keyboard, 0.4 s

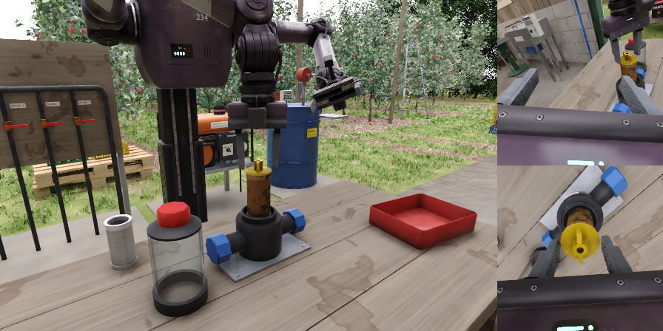R 17 158 564, 0 100 0, 100 0 -8, 56. L 208 48 732, -32 14 -94, -86 39 35, 110. Base. Camera 362, 0 28 96, 100 2 0

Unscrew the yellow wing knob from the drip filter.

R> d22 r1 s26 e4
